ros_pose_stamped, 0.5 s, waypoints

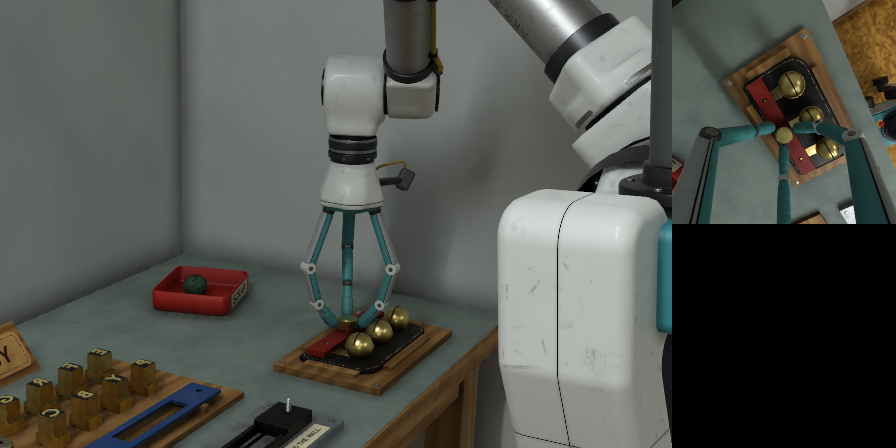R 539 -401 45, 0 0 -100, -61 79 0, 29, tips 0 -21 200, 18 11 199, -19 10 199. Base. Camera -209 690 534, 56 -79 -27, -81 -58 3
pose: {position: {x: 0.5385, y: -0.4012, z: 0.0447}, orientation: {x: 0.323, y: -0.946, z: 0.001, w: 0.003}}
gripper: {position: 0.0291}
thumb: {thumb_x: 0.0000, thumb_y: -0.0209, thumb_z: 0.1996}
index: {index_x: 0.0175, index_y: 0.0106, index_z: 0.1994}
middle: {middle_x: -0.0187, middle_y: 0.0105, middle_z: 0.1994}
base: {forward: 0.0000, left: 0.0000, turn_left: 0.000}

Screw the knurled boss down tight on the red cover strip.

pose: {position: {x: 0.5387, y: -0.4004, z: 0.0454}, orientation: {x: 0.855, y: -0.519, z: 0.001, w: 0.002}}
gripper: {position: 0.0293}
thumb: {thumb_x: 0.0000, thumb_y: -0.0203, thumb_z: 0.1995}
index: {index_x: 0.0183, index_y: 0.0103, index_z: 0.1996}
middle: {middle_x: -0.0184, middle_y: 0.0106, middle_z: 0.1994}
